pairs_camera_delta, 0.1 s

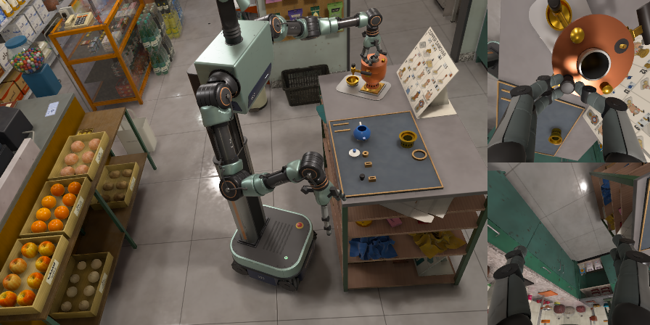R 315 177 1341, 44 71 55, 42 -71 57, 126, tips 0 -75 146, 12 74 147, -12 74 147. L 664 -534 2022, 19 68 71, 94 -34 8, 14, tips 0 16 145, 12 -16 146, -12 -15 146. Base. Camera 2268, -19 -68 -70

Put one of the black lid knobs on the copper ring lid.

R: rotation rx=+0.0 ry=+0.0 rz=+0.0 thumb thumb_x=+0 thumb_y=+0 thumb_z=+0 index index_x=+0 index_y=+0 index_z=+0 middle middle_x=+0 middle_y=+0 middle_z=+0 | L: position x=+0 y=+1 z=+0 rotation rx=+0.0 ry=+0.1 rz=+0.2 grip=-14 thumb thumb_x=+0 thumb_y=-4 thumb_z=-2 index index_x=+0 index_y=+4 index_z=-2 middle middle_x=+0 middle_y=+4 middle_z=-2 | base forward=+0 left=+0 turn_left=+0.0
